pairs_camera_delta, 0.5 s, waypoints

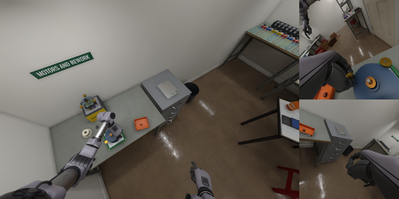R 261 452 632, 1 50 86, 31 -82 48, 0, tips 32 78 94, 26 110 121, 5 41 64, -11 37 59, -27 36 54. L -266 295 885, 0 49 87, -71 -62 35, 16, tips 15 -32 124, 22 -61 125, 5 -64 125, -12 -43 56, -28 -40 51. Base. Camera 1018, 0 -50 -87

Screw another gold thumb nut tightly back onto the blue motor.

R: position x=+0 y=+0 z=+0 rotation rx=+0.0 ry=-0.1 rz=+0.0 index index_x=+0 index_y=+0 index_z=+0 middle middle_x=+0 middle_y=+0 middle_z=+0 ring ring_x=+0 ring_y=+0 ring_z=+0 little little_x=+0 little_y=+0 little_z=+0 | L: position x=+1 y=-3 z=+0 rotation rx=-0.2 ry=+20.1 rz=+35.2 grip=-15 thumb thumb_x=-1 thumb_y=-16 thumb_z=-5 index index_x=-1 index_y=+7 index_z=-2 middle middle_x=+0 middle_y=+11 middle_z=-5 ring ring_x=+0 ring_y=+0 ring_z=+0 little little_x=+0 little_y=+0 little_z=+0 | base forward=+0 left=+0 turn_left=+0.0
